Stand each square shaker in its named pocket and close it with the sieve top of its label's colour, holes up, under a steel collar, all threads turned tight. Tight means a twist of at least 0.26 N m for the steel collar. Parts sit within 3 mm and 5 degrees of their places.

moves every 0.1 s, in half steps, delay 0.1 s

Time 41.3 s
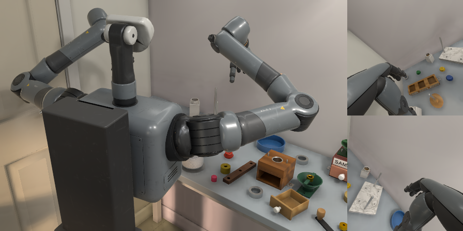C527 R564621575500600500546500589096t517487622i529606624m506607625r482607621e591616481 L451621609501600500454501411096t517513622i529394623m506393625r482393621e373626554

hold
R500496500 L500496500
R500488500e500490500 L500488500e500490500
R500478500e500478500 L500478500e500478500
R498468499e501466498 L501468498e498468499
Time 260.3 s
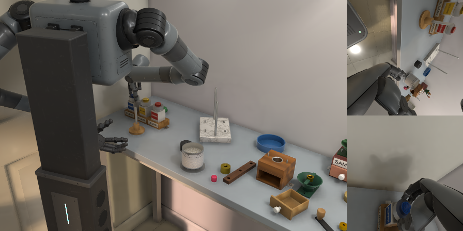C527 R456680661499600500478500598041t512517623i526575625m506576625r487540564e523618571 L450671553593465487462411476096t517513622i529394623m506393625r482393621e337606520

R502498501501510498500
Rt513541486r500500497
hold
R503498499500504500500
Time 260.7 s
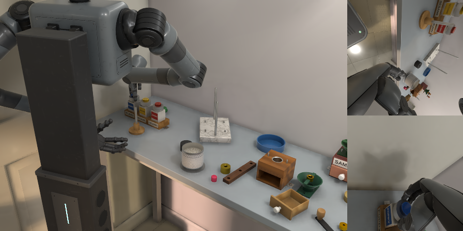C527 R455680661500600500484500599041t511517623i526574625m506575625r487540560e521620571 L450671553593465487462411476096t517513622i529394623m506393625r482393621e337606520

R502498501500510500500t514541486r500501498
R502498501498516499500
R500498500500514500500
R501500498500508500500t513541486r500501499
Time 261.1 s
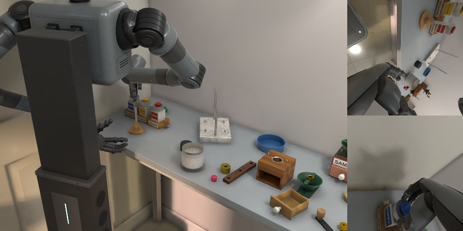C527 R455680661500600500490500600041t513517623i526574625m506575625r487541558e520620570 L450671553593465487462411476096t517513622i529394623m506393625r482393621e337606520

R503500499
hold
Rt510532492i499485497m500483495
Rt503511499i499495500m500494499
Rt500499500i500501500m500501500
Rt500499500i500501500m500501500
Rt500499500i500502500m500502500
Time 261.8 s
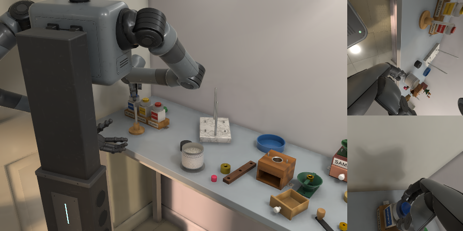C527 R456680661500600500491500600044t513516624i526575625m506576625r487542557e520621570 L450671553593465487462411476096t517513622i529394623m506393625r482393621e337606520

Rt500499500i500502500m500502500
Rt501494500i500505500m500505500r500499502
Rt502490499i501511499m500510499r500499505
Rt503488500i501515500m500514500r500498506
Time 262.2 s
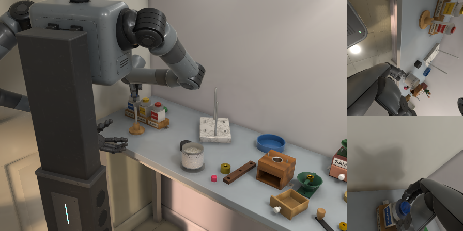C527 R456680661500600500492500600050t513513624i526579625m506579625r487542557e520621570 L450671553593465487462411476096t517513622i529394623m506393625r482393621e337606520

Rt502486500i502516500m500516500r500499506
Rt502490500i501510500m500510500r500499505
Ri500504500r500500503
Rt501499500r500500502
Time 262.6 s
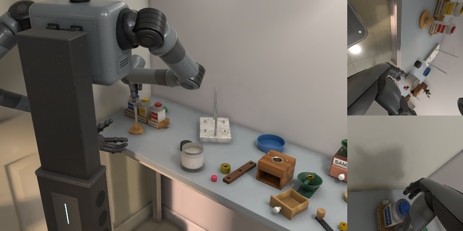C527 R456680661500600500493500600083t516498623i528597625m506597625r487540565e520621570 L450671553593465487462411476096t517513622i529394623m506393625r482393621e337606520

hold
R500498500
hold
R500494500
R500480500
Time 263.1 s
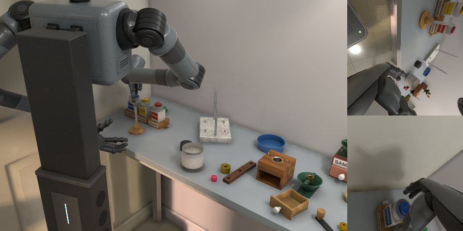C527 R456680661500600500492500600084t517496623i528597625m506597625r487540567e520621570 L450671553593465487462411476096t517513622i529394623m506393625r482393621e337606520

R499462497
R502448485e523484500
R507442469
R511444458
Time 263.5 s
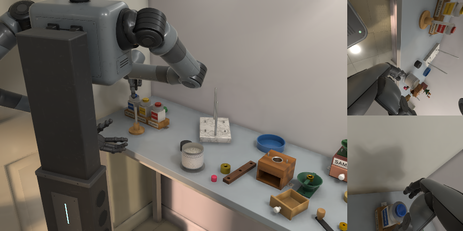C527 R456673660500600500492500600084t517497623i528597625m506597625r487540567e522619570 L450671553593465487462411476096t517513622i529394623m506393625r482393621e337606520

R511452451
R508466458
R505478473
R503490488
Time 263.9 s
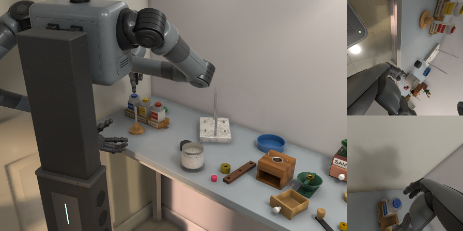C527 R458662651500600500493500600084t517497623i528597625m506597625r487540567e529617565 L450671552593465487462411476096t517513622i529394623m506393625r482393621e337606520

hold
R500500500
hold
hold
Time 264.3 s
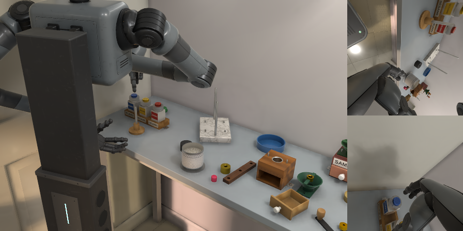C527 R458661649500600500493500600084t517497623i528597625m506597625r487540567e530617564 L450671553593465487462411476096t517513622i529394623m506393625r482393621e337606520

hold
hold
hold
hold
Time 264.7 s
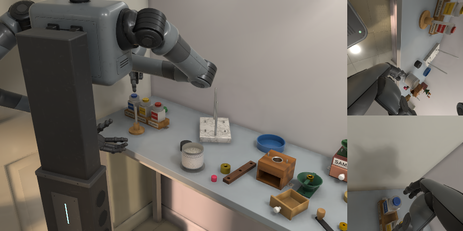C527 R458661649500600500493500600084t517497623i528597625m506597625r487540567e529617564 L450671552593465487462411476096t517513622i529394623m506393625r482393621e337606520

hold
hold
hold
hold
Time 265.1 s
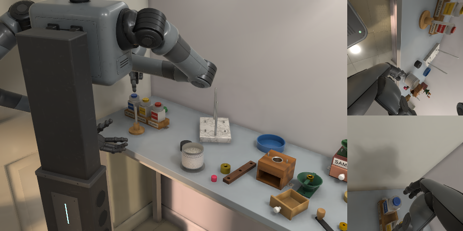C527 R458661649500600500493500600084t517497623i528597625m506597625r487540567e529617564 L450671553593465487462411476096t517513622i529394623m506393625r482393621e337606520

done
